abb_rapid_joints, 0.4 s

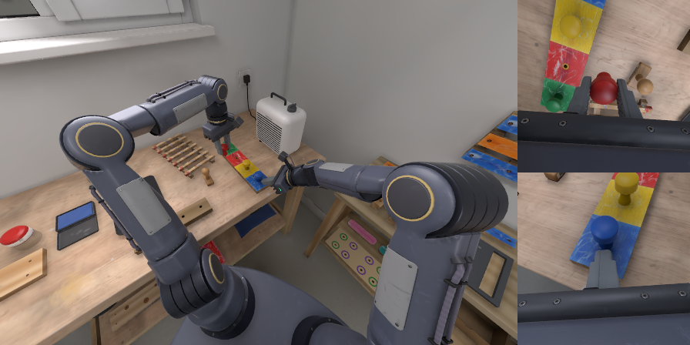R joints -38 48 -12 94 65 36 71, 460 181 33, 7 77 -64, 100 -8 1, 0. L joints 45 24 52 79 -39 89 83, 467 361 140, 0 0 -100, -97 25 0, 32. Torso joints 443. Base. Camera 45 32 575, 62 26 -74, 39 -92 0
T_ROB_R: MoveAbsJ [-37.9,47.7,-11.6,94.4,64.7,35.7,71.4], vmax, fine, tool0;
T_ROB_R: g_MoveTo 0.0;
T_ROB_L: MoveAbsJ [45.1,23.8,52.4,78.7,-38.6,88.9,82.6], vmax, fine, tool0;
T_ROB_L: g_MoveTo 31.9;
Set_torso [442.9];
Set_base [0.0,0.0,0.0];

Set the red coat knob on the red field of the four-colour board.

T_ROB_R: MoveAbsJ [-38.2,48.1,-11.9,94.3,64.3,35.7,71.9], vmax, fine, tool0;
T_ROB_L: MoveAbsJ [32.0,33.3,40.9,66.1,-41.2,89.1,133.5], vmax, fine, tool0;
T_ROB_L: g_MoveTo 0.0;
Set_torso [442.1];
